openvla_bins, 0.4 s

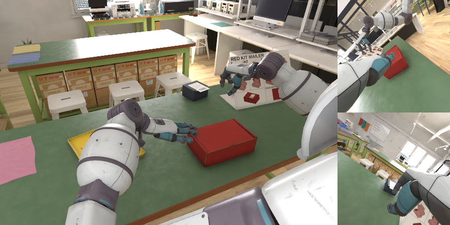R 277 -118 1106, -19 63 75, -46 -73 50, 20, tips 22 29 154, 23 84 155, 9 54 93. L -3 138 884, 9 74 67, -87 38 -30, 35, tips 73 -128 91, 38 -177 119, 6 -189 126. Base. Camera 685, -1 -85 -53

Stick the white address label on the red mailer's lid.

114 93 177 142 117 131 34 128 128 127 128 128 128 128 128 129 134 113 143 134 127 138 74 128 128 128 128 128 128 128 128 128 128 128 128
